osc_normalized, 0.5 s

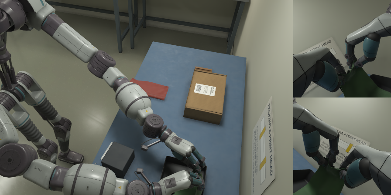R 1010 -281 971, 63 32 -71, 62 33 71, 0, tips 25 66 145, 31 81 158, 5 70 156. L 999 -207 972, 66 -24 -71, -67 23 -70, 0, tips 23 -57 149, 31 -74 156, 6 -70 155. Base. Camera 950 -733 1939, -20 65 -74, 96 29 0

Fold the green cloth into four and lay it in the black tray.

[-0.088, -0.026, -0.148, -0.039, 0.082, 0.056, 1.00, 0.000, 0.000, 0.000, 0.000, 0.000, 0.000, 0.000, 0.000, 0.000, -0.109, -0.026, -0.145, 0.023, 0.094, 0.061, 1.00, 0.000, 0.000, 0.000, 0.000, 0.000, 0.000, 0.000, 0.000, 0.000, 0.000, 0.000, 0.000]
